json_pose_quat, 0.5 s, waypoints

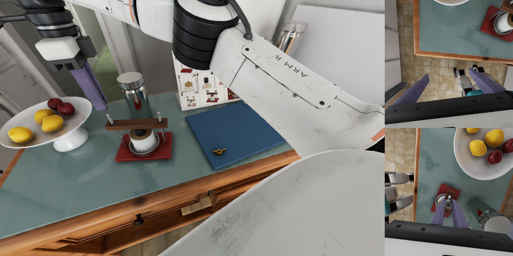R 553 16 222, -1 0 -100, 98 -22 -1, 21. L 347 272 229, 0 0 -100, 0 -100 0, 128. Base. Head -31 46. Camera 139 -41 456, 59 -36 -72, -52 -86 0
{"right": {"position": [0.553, 0.016, 0.222], "rotation": [0.002, -0.781, -0.624, 0.005], "gripper": 0.021}, "left": {"position": [0.347, 0.272, 0.229], "rotation": [0.000, -1.000, -0.001, 0.000], "gripper": 0.128}, "base": [0.000, 0.000, 0.000], "head": [-0.542, 0.804]}

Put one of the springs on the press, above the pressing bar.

{"right": {"position": [0.555, 0.017, 0.213], "rotation": [0.001, -0.782, -0.624, 0.002], "gripper": 0.017}}
